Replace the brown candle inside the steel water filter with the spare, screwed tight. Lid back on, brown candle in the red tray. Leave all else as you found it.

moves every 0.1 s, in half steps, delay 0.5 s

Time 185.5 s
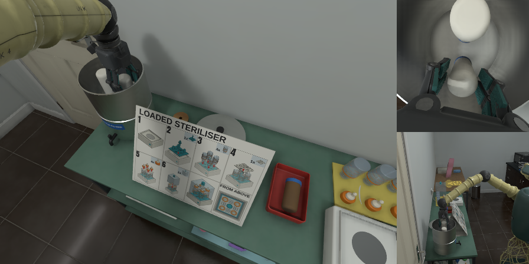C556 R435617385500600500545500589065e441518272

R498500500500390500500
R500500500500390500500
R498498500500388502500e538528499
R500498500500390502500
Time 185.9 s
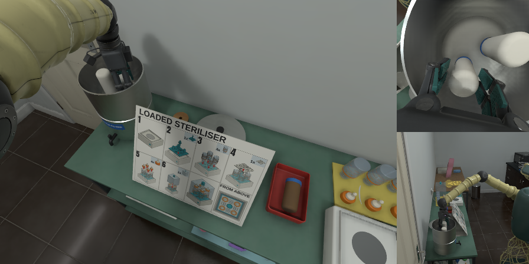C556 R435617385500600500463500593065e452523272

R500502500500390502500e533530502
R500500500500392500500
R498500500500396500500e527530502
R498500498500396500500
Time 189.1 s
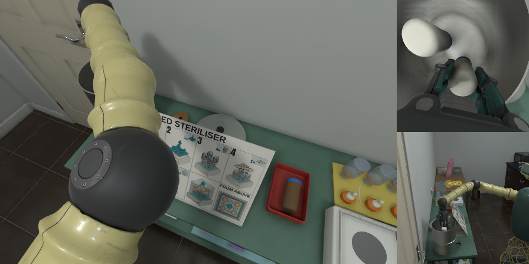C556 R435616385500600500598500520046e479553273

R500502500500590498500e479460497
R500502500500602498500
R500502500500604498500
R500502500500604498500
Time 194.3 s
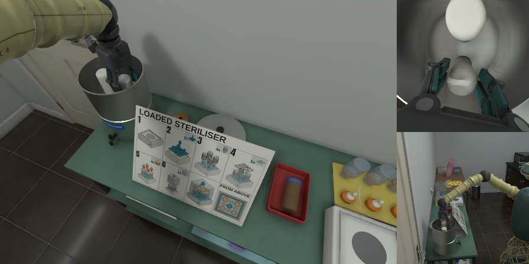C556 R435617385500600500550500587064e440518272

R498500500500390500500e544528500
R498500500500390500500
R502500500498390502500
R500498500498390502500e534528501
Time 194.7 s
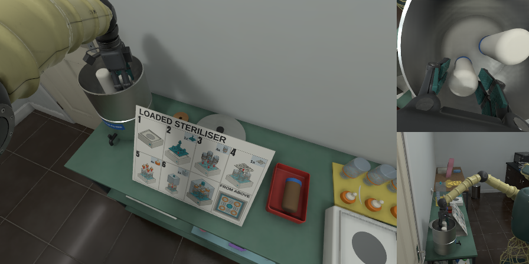C556 R435617385500600500469500595064e450522272

R498500500500390500500
R500500500500390500500e530528500
R500500498500392502500
R500500500500396502500
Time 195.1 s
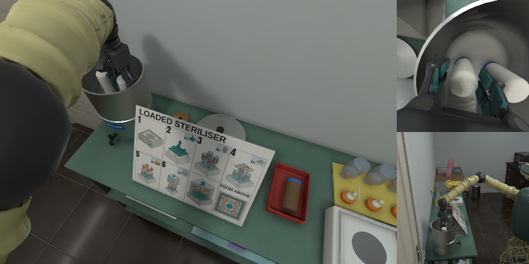C556 R435617385500600500408500540064e459527271

R498500500500396500500e524530501
R498500500500396500500
R500500500500394502500
R500500500500394502500e519526504
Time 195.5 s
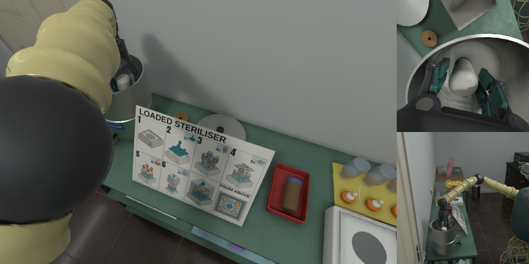C556 R435617385500600500409500459064e466533272

R500500498500394500500
R498502500500396500500e514526502
R498498500500396500500
R500500500500394500500e514526502
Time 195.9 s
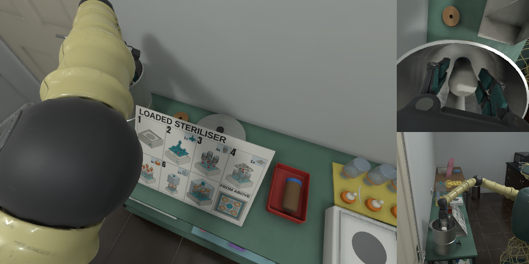C556 R435617385500600500465500406064e471539272

R500500500500394502500
R500500500498396502500
R498500500500398500500e508520503
R498500500500398500500
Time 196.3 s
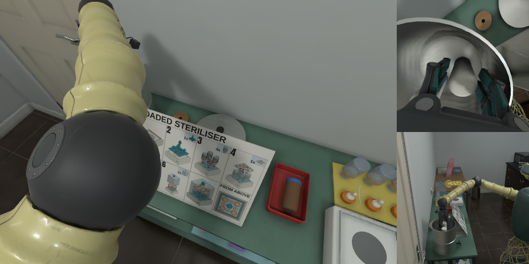C556 R435617385500600500543500410064e475544272

R500500498500420500500e508516501
R500500500500448500500
R498500500500472500500
R498498500
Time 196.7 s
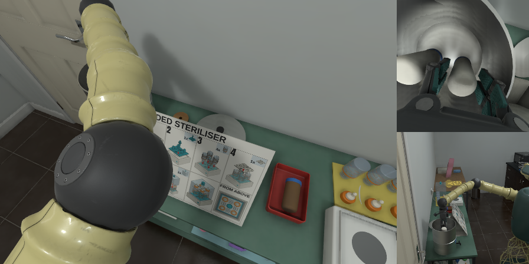C556 R435617385500600500595500468064e478549273

hold
hold
R500500500500500500460
R500500500500500500460
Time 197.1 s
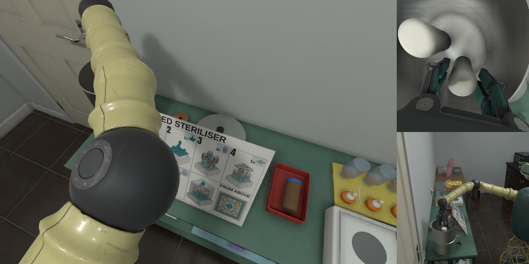C556 R435617385500600500598500520064e479552273

R500500500500500500460
R500500500500500500460
R500500500500502500490
R500500500500508500490
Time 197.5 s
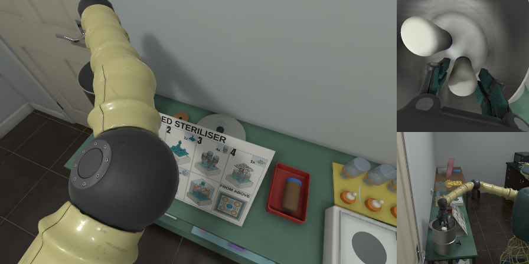C556 R435617385500600500598500522064e479552273

R500500500500518500490
R500500500500540500500e500498500
R500500500500564500500
R500500500500582500500
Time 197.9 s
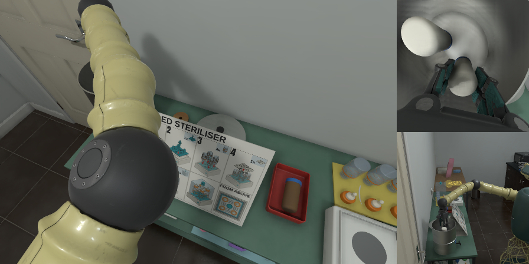C556 R435617385500600500598500522047e479552273

R500500500500596500500e481462496
R500500500500602498500
R500500500500604498500
R500500500500604498500
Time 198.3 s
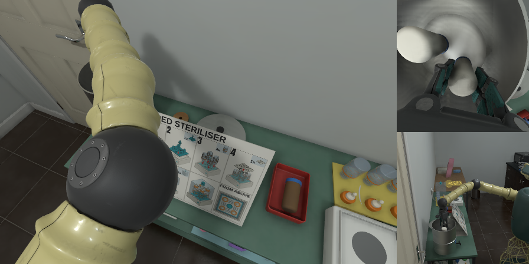C556 R435617385500600500600500499047e479552273

R500500500500604498500e482474498
R500500500500604498500
R500502500500606498500e480474499
R500502500498606498500
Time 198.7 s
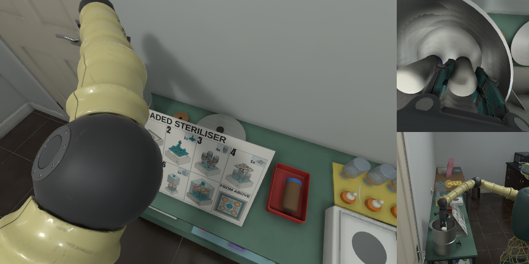C556 R435617385499600500574501433047e476545273

R502502500498608498500e474474502
R502502500497608496500
R502502500497610496500e470476502
R502502500498610498500
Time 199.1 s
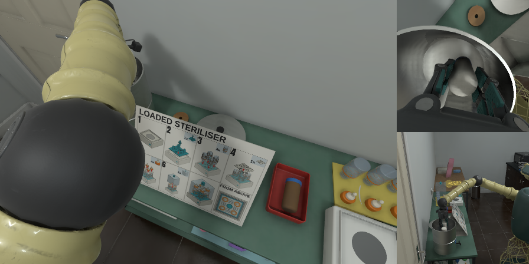C556 R435617385499600501505501400047e472539272

R502502500498610498500
R502502500498610498500e464476503
R502502500498610498500
R502502500498606498500
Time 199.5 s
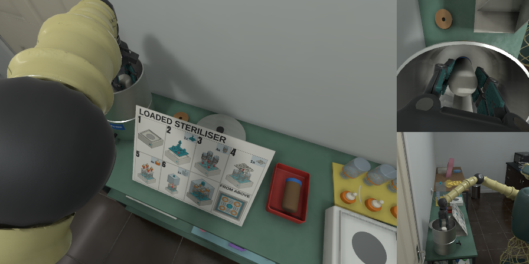C556 R435617385499600501430500428047e467533271

R502502500498598498500e464482501
R502502500500596498500e476488501
R502502500500598498500
R502502500500604498500e462482503
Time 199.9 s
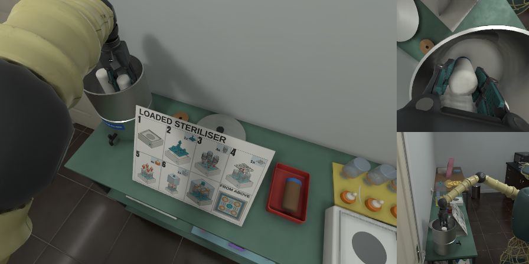C556 R435617385500600501400500504047e460527271

R502502500500610498500
R502502500498610498500
R502502500497610496500e448486503
R502502500497608496500
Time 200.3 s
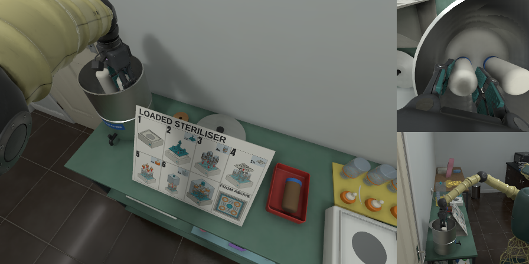C556 R435617385499600500429499571047e453523272

R504502499497608496500
R504502499497610496500
R504502499495606497500e446498507
R504502499496596499500
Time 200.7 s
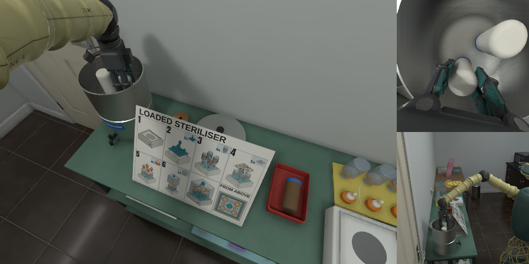C556 R435617385499600501505499600047e444519272

R504502499498574498500e476502505
R504500499498550500500
R504500499500530500500
hold
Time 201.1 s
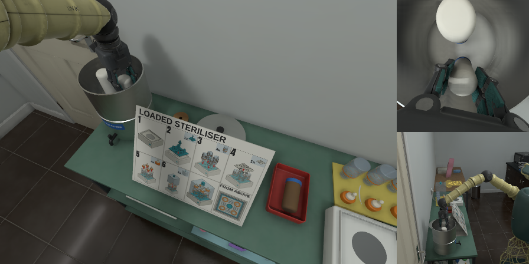C556 R435617385500600501576500565047e433516272

hold
R504500499500506498517
hold
hold
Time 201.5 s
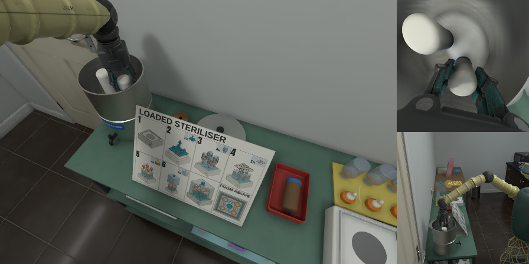C556 R435617385499600500597501525047e427516273

R498500500
hold
R498494500
R500484500
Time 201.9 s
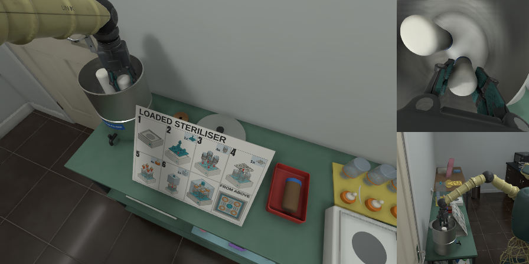C556 R435617385499600500597501523053e427516273

R498468500
R498454500
R500442500
R500434498
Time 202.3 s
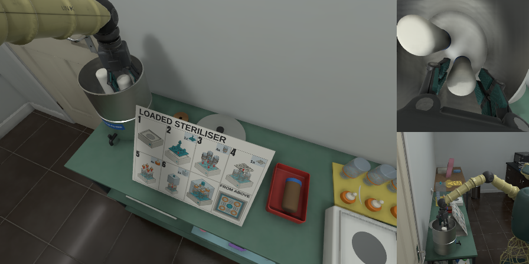C556 R435617385500600500598500521064e426516273

R500424500500498500500e504480483
R502416500500496500500
R518426496498492500500
R534444495498490500503
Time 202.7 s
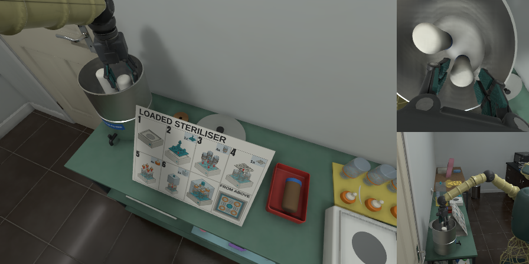C556 R435609385500600500598500521064e426514272

R557480490500490500500
R579510487500488500505
R593528483500488502500
R597536483500490502507e566510493
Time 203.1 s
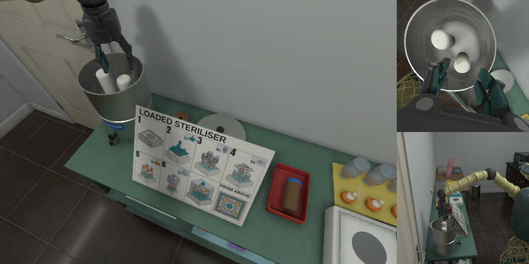C556 R436593385500600500597500523064e426509268

R598538481500490500500e568514493
R598540481500488498500e564516495
R597538483500488498500
R597538483500490500504
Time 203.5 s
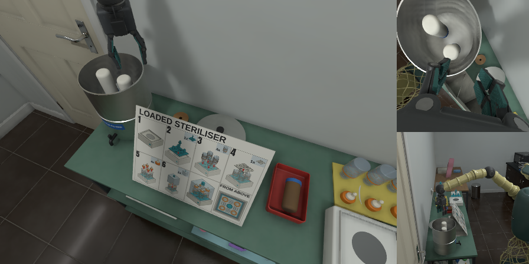C556 R450590383500600500595500531064e432507266

R596540481500490500500
R598540481500488500500
R598540481500488500500
R597538483500490500503e562536494
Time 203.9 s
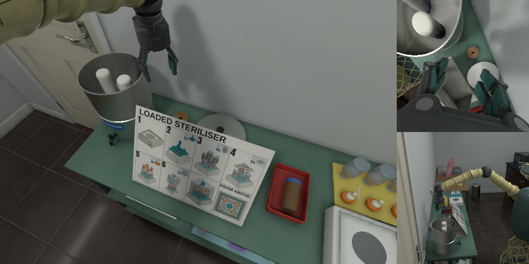C556 R471598379500600500592500539071e447510265

R593542483502490498500e560536494
R585548485502490498500
R571556486500488500500
R557566488500488500500
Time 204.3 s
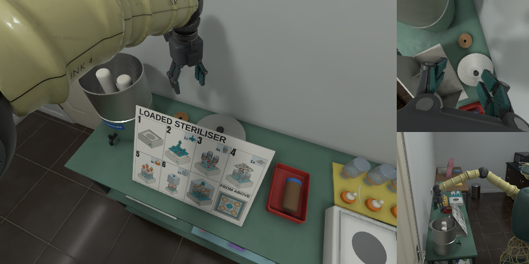C556 R493607375499600500588501547075e459516264

R545576492500490498500
R531582494500490498503
R516590496500490500500e523546509
R506590499502490500500e521544509
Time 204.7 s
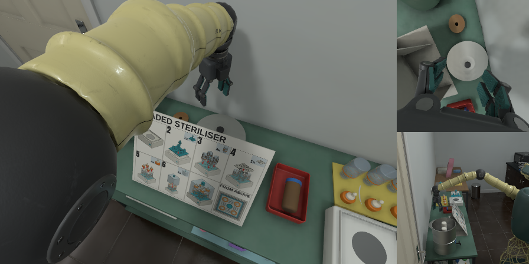C556 R513617372500600500584500554078e472524263

R502572500502492500500
R498546498
R498518500500498498500
hold
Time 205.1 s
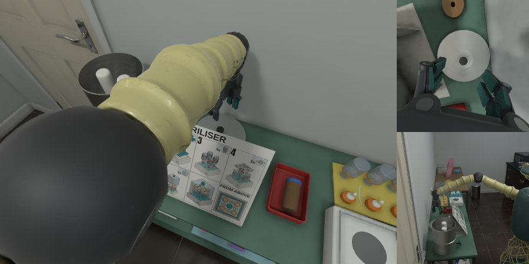C556 R522634370500600499579501561081e479534265

hold
hold
hold
hold
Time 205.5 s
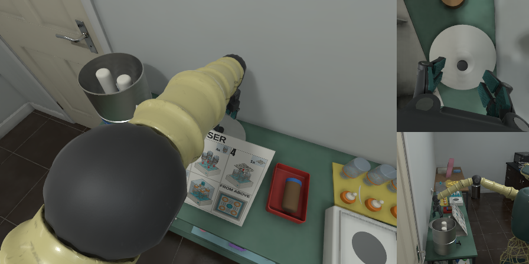C556 R522648370500600500576500564081e482542267

R498498498
R498498498
R498498500
hold
hold
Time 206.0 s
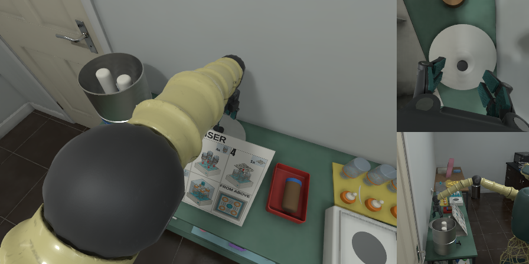C556 R522648370500600500576500565081e482542268

hold
R500504500500500500494
R498510500500500500482
R498520500
R498528498500500500493
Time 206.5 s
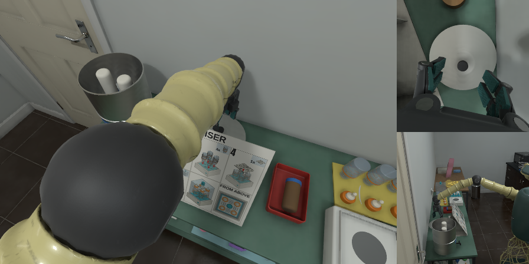C556 R522648370500600500576500565081e481542268

R498536498
R498542500
R500544500
R500542500
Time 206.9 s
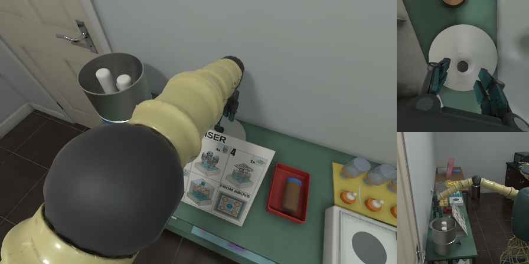C556 R522650370500600499576500565063e481543268

R500530500
R498518498
R500506500
R500502500
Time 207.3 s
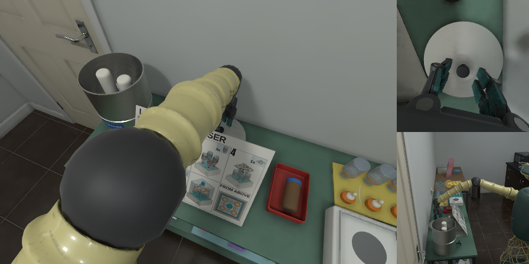C556 R521658370500600499576500565056e482547269

hold
R498500498500500500460
R498498500500500500460
R500498500502500500460
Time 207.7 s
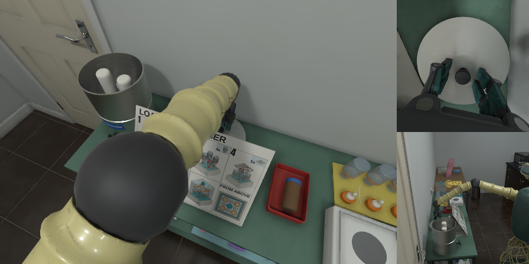C556 R521664370500600499576500565056e482551271

R500498500500500500460
R500500500500500500490
R500500500500500500490
R500500500500500500490
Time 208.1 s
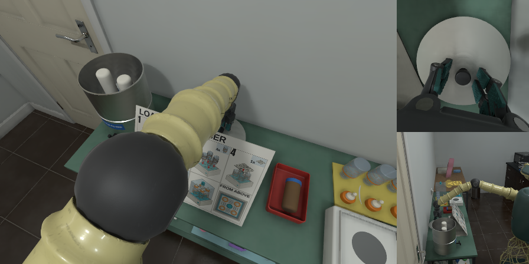C556 R521664370500600499576500565052e482551271

hold
hold
hold
hold
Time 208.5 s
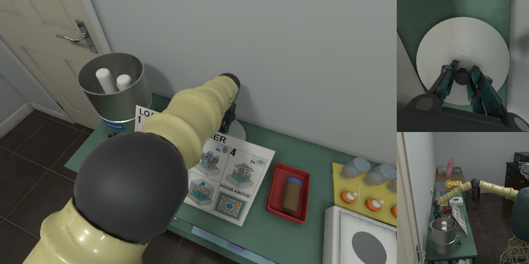C556 R521664370500600500576500565030e482551271

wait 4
R500490500
R500476500e505488493
R500452500
R500430498
R498408500
R498394500
R500390500e493450481
R500392500e495454478
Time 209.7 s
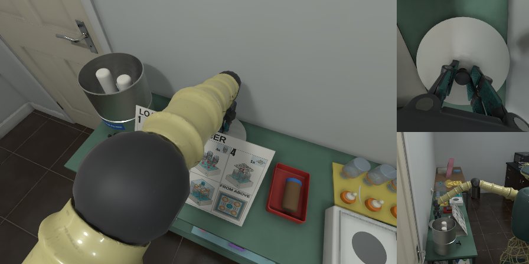C556 R522661370500600500576500565030e482550270

R500390502e493458481
R500390500
R496392501
R492396501
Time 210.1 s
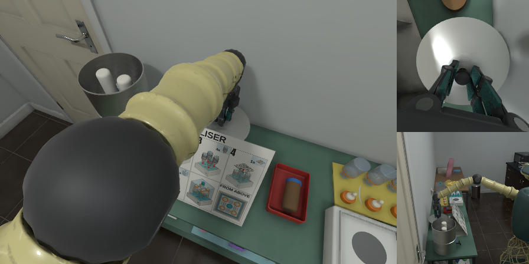C556 R521641370500600500576500565030e481539267

R486406504
R476416505
R463426509
R449438511
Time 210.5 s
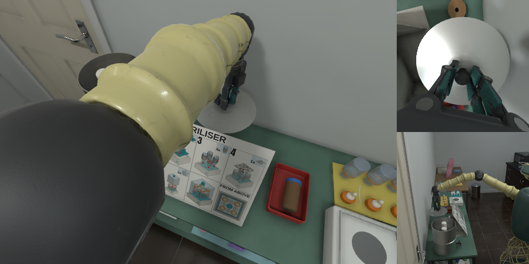C556 R522617370500600500576500565030e479529262

R439452512e471474498
R429462514e469474498
R418474517
R406484519
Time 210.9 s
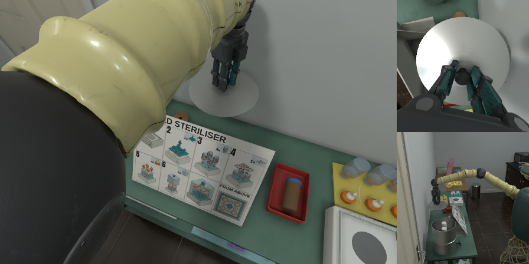C556 R518597371500600500576500565030e475522260

R396490522
R394494522
R394498520e453486508
R394498520
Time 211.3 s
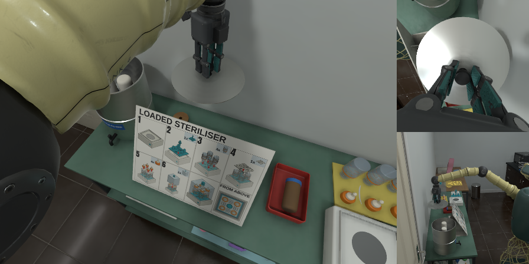C556 R504588373500600500576500565030e468516260

R396496520
R392496523
R392496523
R394496522e447500513
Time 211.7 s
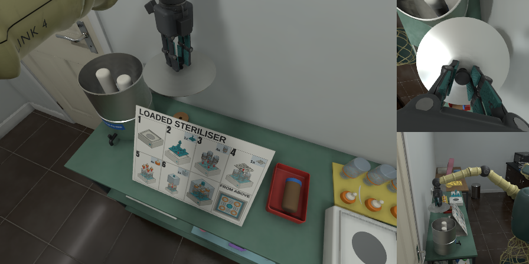C556 R481587378500600500576500565030e456511262

R396496520e452504515
R398498520
R398504522
R410512520
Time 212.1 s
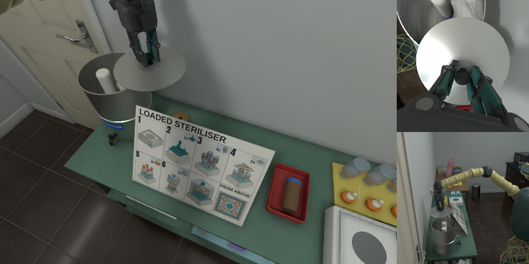C556 R458586383500600500576500565030e444509265

R443530512
R480546503
R500540498
R502524500
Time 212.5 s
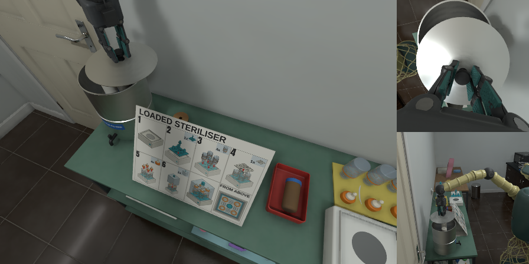C556 R435586387500600500576500565030e432510268

R498514498
R498514498
R500510500
R502504500
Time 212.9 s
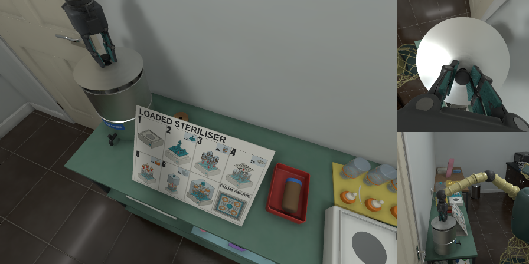C556 R425594389500600500576500565030e425513271

R500502500
hold
hold
R500500500
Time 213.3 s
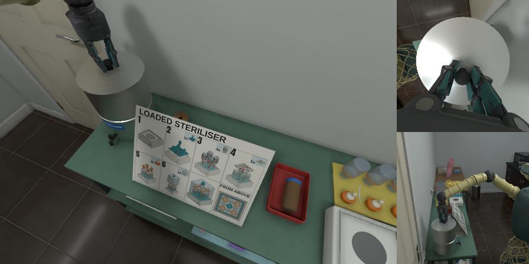C556 R424597389500600500576500565030e425514272

R500498500502500500535
hold
R500498500500500500500
hold
R500498500500500500503
R500492498e506498497
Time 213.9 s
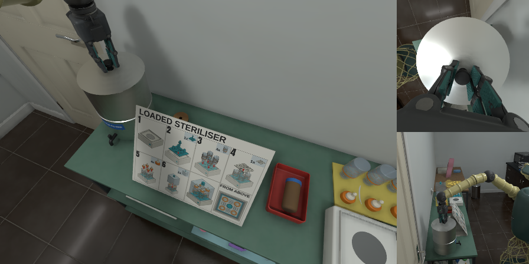C556 R425597389500600500576500565030e425514272

R500482498500500500508e506496497
R500468500e501494496
R500454500500500500513e499490494
R500440500e497488492
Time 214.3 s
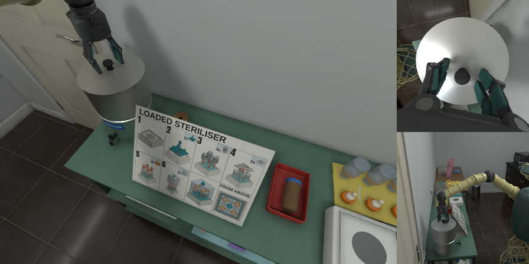C556 R425597390500600500576500565067e425514272

R500426500500500500514e497488492
R500422500e497490492
R500426500500500500511e499494494
R498436500e508498497
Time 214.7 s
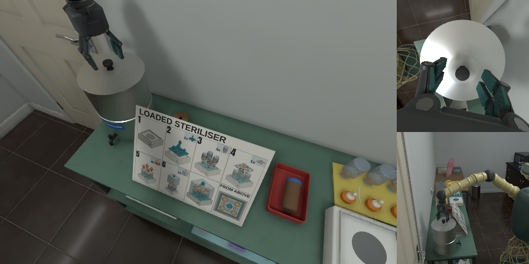C556 R425592390500600500576500565079e425513271

R500448500500500500503e516502500
R500464500e512502500
R500480500
R498490500
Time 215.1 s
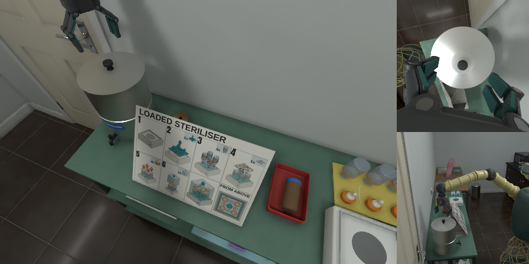C556 R425576389500600500576500565103e425510269

hold
hold
hold
hold
